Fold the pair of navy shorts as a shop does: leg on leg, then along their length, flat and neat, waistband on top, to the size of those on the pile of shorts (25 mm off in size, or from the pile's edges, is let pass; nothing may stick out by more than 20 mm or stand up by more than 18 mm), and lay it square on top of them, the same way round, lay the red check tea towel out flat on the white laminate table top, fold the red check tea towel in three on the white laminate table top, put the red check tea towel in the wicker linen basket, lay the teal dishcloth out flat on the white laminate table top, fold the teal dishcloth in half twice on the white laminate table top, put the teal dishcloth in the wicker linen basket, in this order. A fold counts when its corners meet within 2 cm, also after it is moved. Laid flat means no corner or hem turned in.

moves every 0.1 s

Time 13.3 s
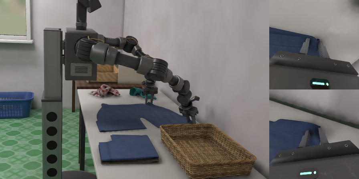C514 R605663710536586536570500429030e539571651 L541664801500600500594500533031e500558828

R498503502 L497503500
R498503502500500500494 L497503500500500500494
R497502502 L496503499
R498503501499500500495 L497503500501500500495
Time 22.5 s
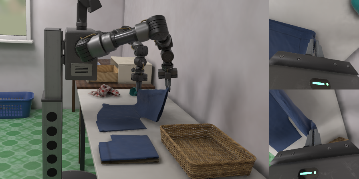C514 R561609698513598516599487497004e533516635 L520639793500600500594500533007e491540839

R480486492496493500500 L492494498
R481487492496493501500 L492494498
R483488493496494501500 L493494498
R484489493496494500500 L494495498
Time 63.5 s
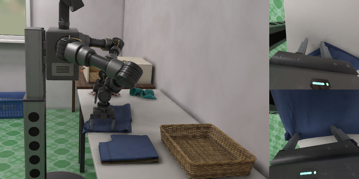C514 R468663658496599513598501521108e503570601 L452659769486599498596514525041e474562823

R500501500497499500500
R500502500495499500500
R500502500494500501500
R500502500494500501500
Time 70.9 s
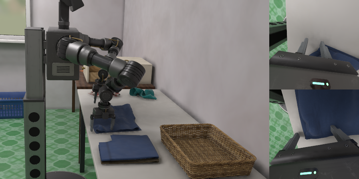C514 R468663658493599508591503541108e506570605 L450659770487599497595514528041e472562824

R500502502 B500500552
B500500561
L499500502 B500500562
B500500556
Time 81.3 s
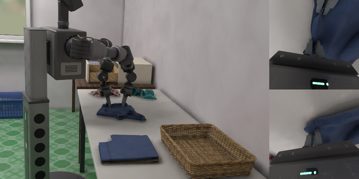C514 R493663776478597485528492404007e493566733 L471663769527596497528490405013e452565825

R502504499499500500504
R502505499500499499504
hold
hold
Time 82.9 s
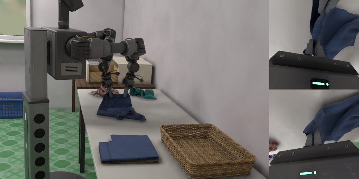C514 R495642767477597492527499404004e511551717 L473642761524597503527496404011e461546813

R503473488 L503473489
R504472488 L503473489502500500500
R503472489501501500500 L503472489502500500500e503470482
R503471489e509475483 L503471489501501501500
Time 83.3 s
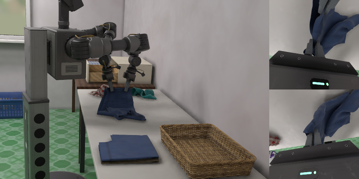C514 R497630763477597494526500403004e516543709 L474630757524597505527498404011e462534806

R503471488501501501500e506470484 L502470489501501501500e497465486
R503471489e505471484 L502470490501501500500e494460484
R503470490501501500500 L502470492501501500500e492462487
R503470490501501500500 L502470492501501501500
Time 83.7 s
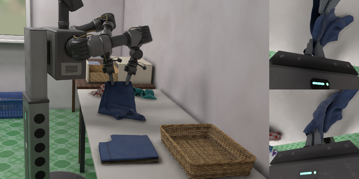C514 R498617758476597496525502403004e518531702 L475617753524597506525500403011e460519800

R503470491500502500500 L502469493500502501500
R503470491500502500500e500478488 L502469494500502500500
R502470492500502500500e497471487 L501470495500502500500
R502470492500503500500e496473488 L501470495500503500500
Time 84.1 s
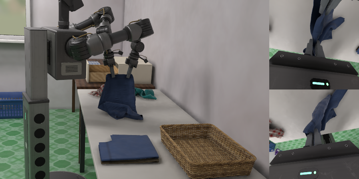C514 R499606755476597497522502403004e518521696 L476606751523597506523500403011e455508799

R502472492500503500500e497479489 L501471495500503500500
R502472493500503500500 L501472495500503500500
R502473494 L502473496
R502474494500502500500e494479491 L501473496500502500500
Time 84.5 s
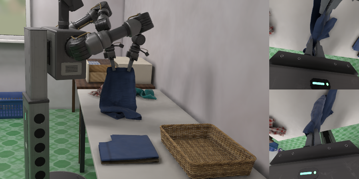C514 R500593751476597498518503402004e517513691 L477592748524597505518500402011e450500799

R502475495500502500500e491476491 L501474496500502500500
R501476495500502500500e492479492 L500476497500502500500
R501478495500502500500 L500477497500502500500
R502479496500502500500 L501479498500502500500
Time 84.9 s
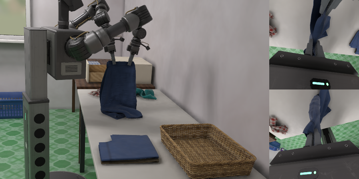C514 R500584749475597499515503401004e514504687 L477583747524597504516500401011e446494800

R502481496499502500500 L501481498500502500500
R501483497 L500483499
R500486498500501500500e493487496 L500484499500501500500
R500491499 L499490500
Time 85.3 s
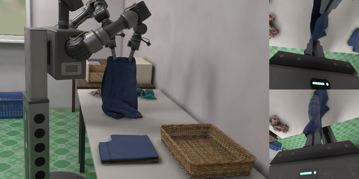C514 R501576748475597499513502401004e512499685 L477575746524597503513500401011e442490800

hold
L500500500
hold
hold
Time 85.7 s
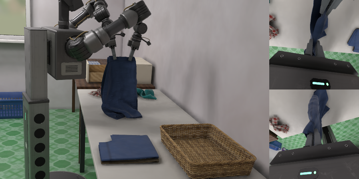C514 R501576748475597499513502401004e511499685 L477575747524597503513500401011e442489800

R500498500 L499497500
R500492500e499492500 L499491500e498491500
R500484500e500484500 L499484500e499483499
R500478500e500478500 L499478500e499478500
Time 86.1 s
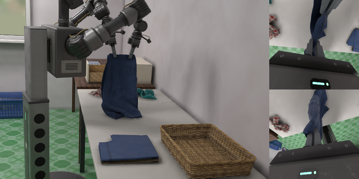C514 R501572748475597499513502401004e511495685 L477572747524597503513500401011e441486800

R500474499e498475500 L499473499e498476500
R500475499e498476500 L499474500e497476500
R499477500e499478500 L499477500e499478500
R499479500e500479500 L499478500e499479500
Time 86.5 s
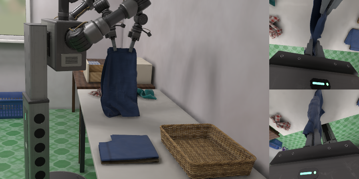C514 R501562748475597499513502401004e510485685 L477561746524597504513500401011e441476800

R500479500e500479500 L500478500e500479500
R501479500e500479500 L500478500e500479500
R500479500e500479500 L499479500e500479500
R500479500e500479500 L499479500e500478500
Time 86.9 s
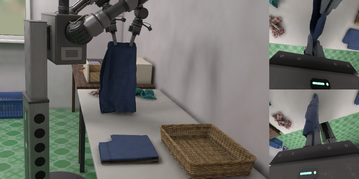C514 R501553748475597499513502401004e510476685 L477552747524597503513500401011e440467800

R500480500e501479500 L499480500e501479500
R500484500e502481500 L499483500e503481500
R500490500e502487500 L500489500e503487500
hold
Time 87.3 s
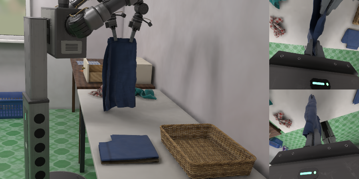C514 R501546748475597499513502401004e511468685 L477545747524597503513500401011e441459800

hold
L499499500
hold
hold
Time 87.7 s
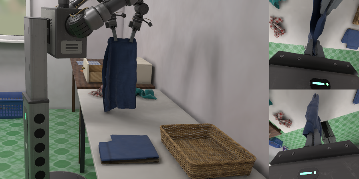C514 R501546748475597499513502401004e511468685 L477545747524597503513500401011e442459800

hold
hold
hold
hold
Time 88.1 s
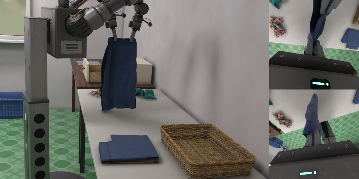C514 R501546748475597499513502401004e511468685 L477545747524597503513500401011e441459800

hold
hold
hold
hold
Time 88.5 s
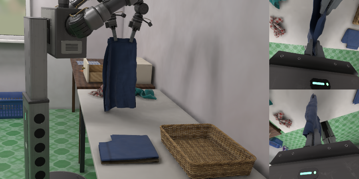C514 R501546748475597499513502401004e511468685 L477545747524597503513500401011e441459800

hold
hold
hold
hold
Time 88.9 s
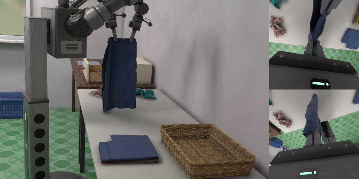C514 R501546748475597499513502401004e511468685 L477545747524597503513500401011e441459800

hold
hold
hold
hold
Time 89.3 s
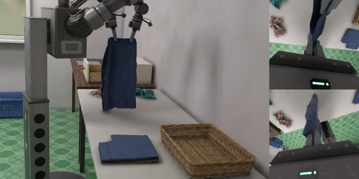C514 R501546748475597499513502401004e511468685 L477545747524597503513500401011e441459800

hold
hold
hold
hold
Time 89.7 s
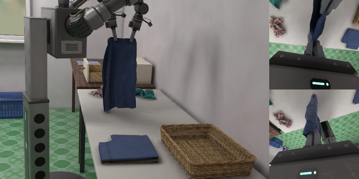C514 R501546748475597499513502401004e511468685 L477545747524597503513500401011e441459800

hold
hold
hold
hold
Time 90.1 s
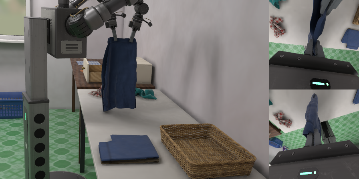C514 R501546748475597499513502401004e511468685 L477545747524597503513500401011e441459800

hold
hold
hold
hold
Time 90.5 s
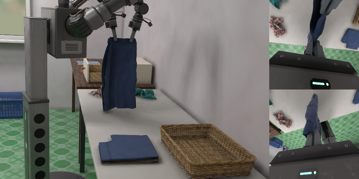C514 R501546748475597499513502401004e511468685 L477545747524597503513500401011e441459800

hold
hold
R500499499500502500500 L499499500500502500500
R499499499500503500500 L498499501500503501500
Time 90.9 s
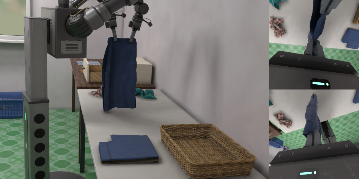C514 R501546748475597499511502401004e511468685 L477545747524597503511500401011e441459800

R499500498500504500500 L498499502500504501500
R498500498500505500500 L498499502500505501500
R498499498500506500500 L497498503500506501500
R498499497500507501500 L497498503500507501500
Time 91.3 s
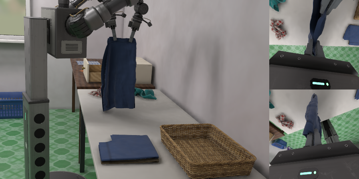C514 R500546747474597501504502400004e512469683 L476545748523597501504501400011e441459802

R497499497500508501500 L497498503500508501500
R497500497500509501500 L496498504500508501500
R496500496500509501500 L496498504500509501500
R495499496500510501500 L496499504500510501500
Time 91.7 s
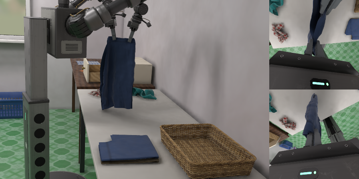C514 R499546746473596504492502400004e515471679 L475544749522598499493501400011e439460806

R495499496500511501500 L496499505501511501500
R495499497500511501500 L496498505501511501500
R494500496500512501500 L495498505500512502500
R494499496500513501500 L495498506500512502500
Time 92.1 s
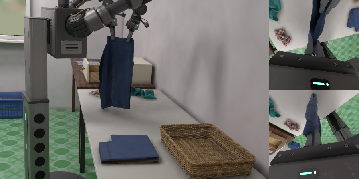C514 R496546744473596510473502404004e517474674 L473544752519598495474501404011e438461810

R494499496500513501500 L496498506500513501500
R493500497500513501500 L496498506500513501500
R492500497499513502500 L495498505501513502500
R492499497499514502500 L495498505501513502500
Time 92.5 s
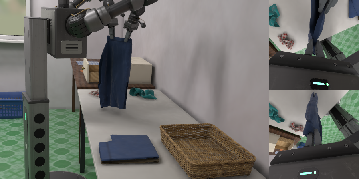C514 R493546743473595515455501411004e520476670 L472544754516598493455501411011e436462814

R492499497500514501500 L496498505500514502500e494499507
R492500497500514501500 L496499506500514502500
R491500498501514501500 L496499506501514501500
R491500498501514501500 L496499505501514501500
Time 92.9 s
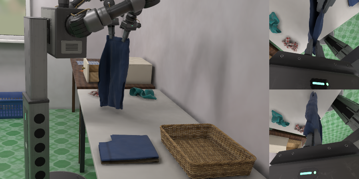C514 R490546742475595520440501420004e521478666 L471543756513599491440500420011e434462817

R490500498501513501500 L496498505502514501500
R490500498501513501500 L497498505502513501500
R490500499501513501500e500499494 L497499505501513501500
R489500499502513501500 L497499505501513501500
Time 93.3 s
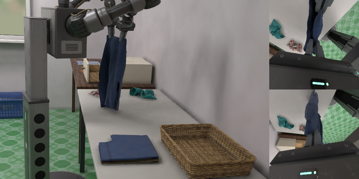C514 R485546742478594527423501436004e522479664 L469543759509599490423500436010e433462819

R489500499502513501500 L497499505502513501500
R489500498501513501500 L497499504502512501500
R489500498501512501500 L497499503501512501500
R489500499501511501500 L498499504501512501500
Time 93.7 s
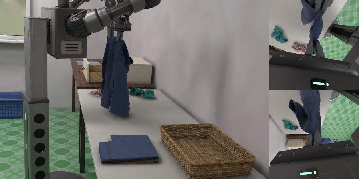C514 R481546741482593532414501449004e522479663 L468543760506599491414501449010e432462820

R490500499501511501500 L498499504501511501500
R490501499501510501500 L498500504501510500500
R490501499501510501500 L498500503501509500504
R491500499501509501500 L498499503501509501500
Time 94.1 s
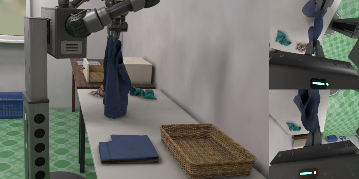C514 R477547741487592537406501465004e521478664 L468543762504600492407501465010e431462820

R492500498501508500500 L499499502501508501500
R493501499501507500500 L499500502501507500500
R493501499501506500500 L499500502501506500500e498496498
R494500499501506501500 L499500502501506501500
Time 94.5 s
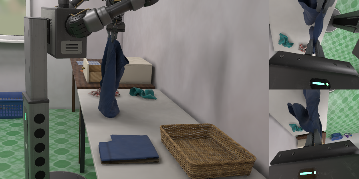C514 R474547740490591539403501475004e520476666 L467543763502600493403500475010e431461820

R495499499500505500500 L499499501500505501500
R497500499500503500500 L499499501500503500500
R498500500
hold
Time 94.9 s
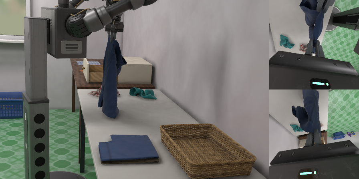C514 R472547740492591540402501478004e519475668 L467543763502600493402500478010e431461820

hold
hold
hold
hold
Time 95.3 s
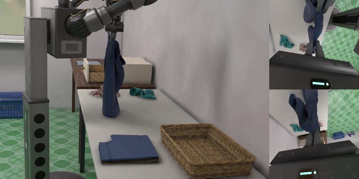C514 R472547740492591540402501478004e519475668 L467543763502600493402500478010e431461820

hold
hold
hold
hold
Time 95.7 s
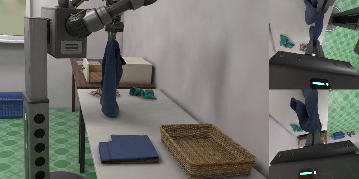C514 R472547740492591540402501478004e519475668 L467543763502600493402500478010e431461820

hold
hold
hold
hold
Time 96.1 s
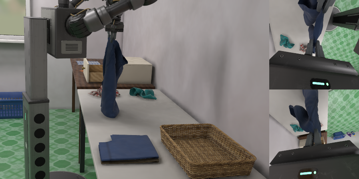C514 R472547740492591540402501478004e519475668 L467543763502600493402500478010e431461820

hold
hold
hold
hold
